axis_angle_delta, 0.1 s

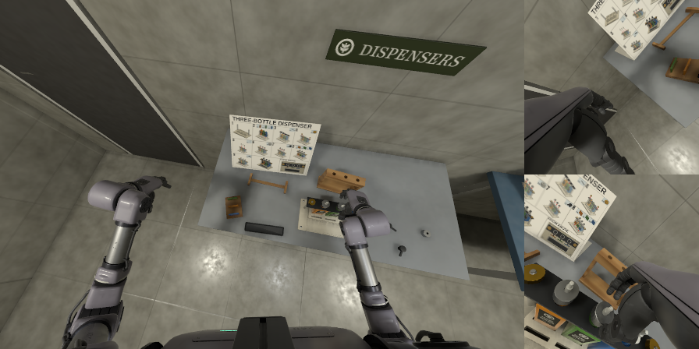R 364 -362 160, 0 0 -100, 97 -25 0, 48, tips 10 13 124, 23 76 125, 5 76 125, -11 40 66, -27 38 59. L 393 403 239, -22 22 -95, -92 26 28, 96, tips 15 12 123, 26 -105 124, 5 -106 125, -16 -106 122, -40 -102 103. Base. Camera 215 -2 916, 36 -1 -93, -3 -100 0

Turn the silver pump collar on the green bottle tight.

right position: 1.0 2.8 0.1; rotation: 0.27 -0.87 -0.40 0.4; gripper: 4.4; thumb: 0.5 0.5 0.0; index: 0.0 0.1 0.0; middle: 0.0 0.1 0.0; ring: 0.0 0.0 0.0; little: 0.0 0.0 0.0
left position: 0.1 0.1 0.1
base: 0.0 0.0 0.0
